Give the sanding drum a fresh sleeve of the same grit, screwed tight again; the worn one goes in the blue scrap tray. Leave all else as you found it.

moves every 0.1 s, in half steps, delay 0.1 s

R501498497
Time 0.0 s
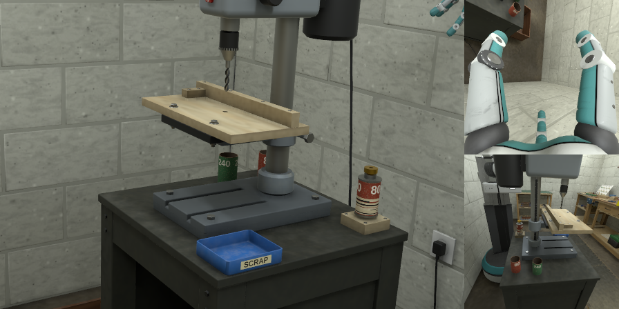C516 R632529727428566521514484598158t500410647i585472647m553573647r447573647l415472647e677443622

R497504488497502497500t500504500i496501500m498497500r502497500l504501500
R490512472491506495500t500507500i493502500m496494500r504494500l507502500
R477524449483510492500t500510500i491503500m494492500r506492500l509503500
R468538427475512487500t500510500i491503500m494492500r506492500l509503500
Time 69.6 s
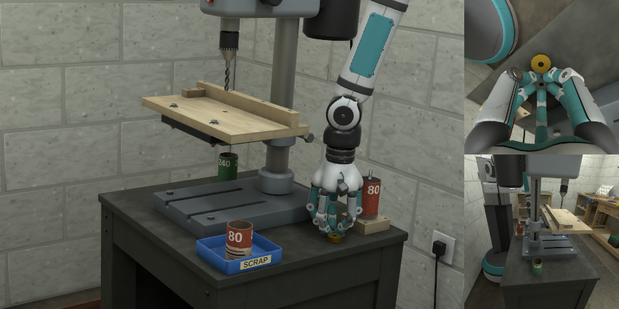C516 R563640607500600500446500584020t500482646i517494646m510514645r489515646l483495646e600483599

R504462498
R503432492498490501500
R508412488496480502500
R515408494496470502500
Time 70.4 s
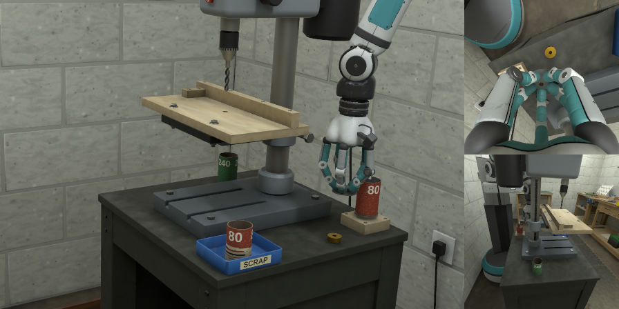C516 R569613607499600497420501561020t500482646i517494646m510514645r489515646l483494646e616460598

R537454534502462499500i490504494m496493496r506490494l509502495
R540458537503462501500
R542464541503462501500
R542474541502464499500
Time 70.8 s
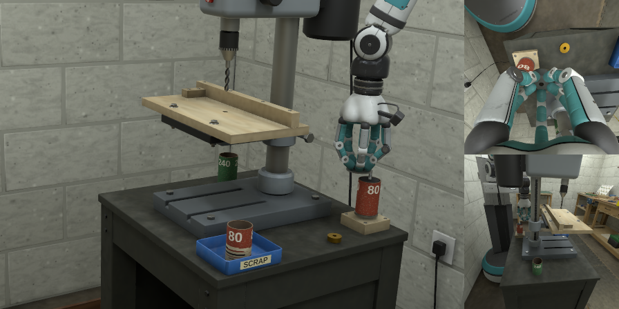C516 R577604615499600499407499536020t500482646i517494646m510514645r489515646l483494646e626453601

R540488537504468498500
R529508526504478498500
R518522516502488499500
R508518508500494500500
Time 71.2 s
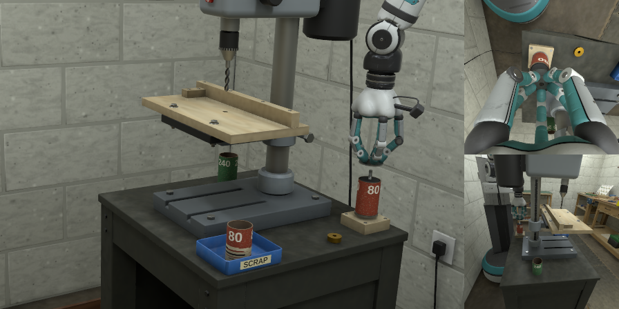C516 R583605621500600500402500519020t500482646i517494646m510514645r489515646l483494646e627452604

R503504503500498500500
hold
hold
R502500499
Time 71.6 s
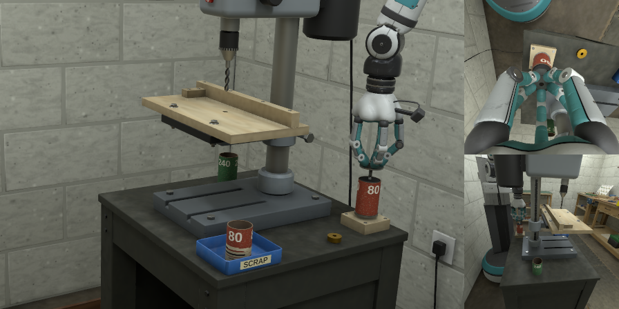C516 R583606621500600500402500518020t500482646i517494646m510514645r489515646l483494646e627453604

hold
R501502497
R501504497
R502508499
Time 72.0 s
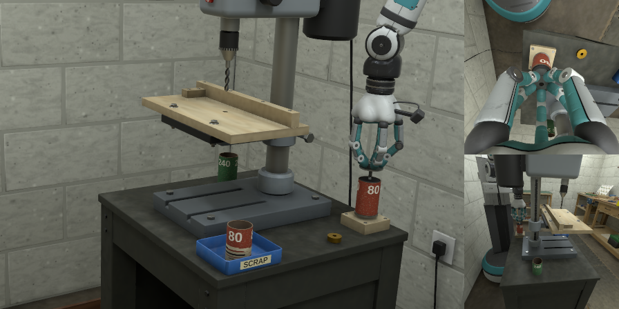C516 R583607621500600500402500518020t500482646i517494646m510514645r489515646l483494646e626453604

R503508501
R503508501
R502496499
hold
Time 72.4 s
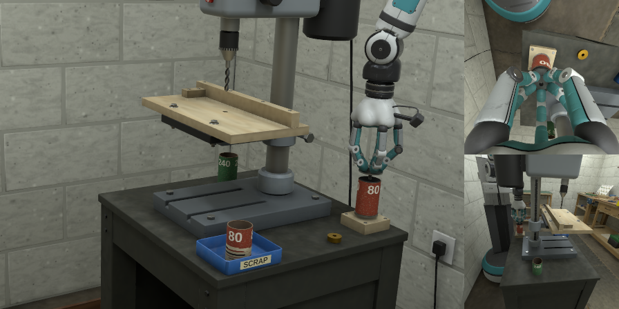C516 R583608621500600500402500518020t500481646i517494646m510514645r489514646l483494646e625454604

hold
hold
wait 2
R505500502
R509502505
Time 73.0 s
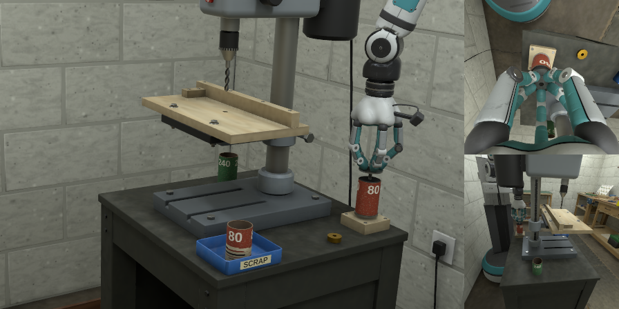C516 R583608621500600500402500518020t500481646i517494646m510514645r489514646l483494646e625454604

R507500506
R502498504
R499498503
R498498501
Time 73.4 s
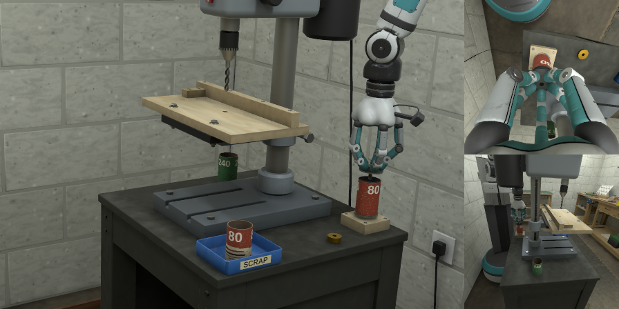C516 R583608621500600500402500518020t500481646i517494646m510514645r489515646l483494645e625454605

R499498498t500507496i490505494m497494496r507490493
R498498496
R500498496
R505498496
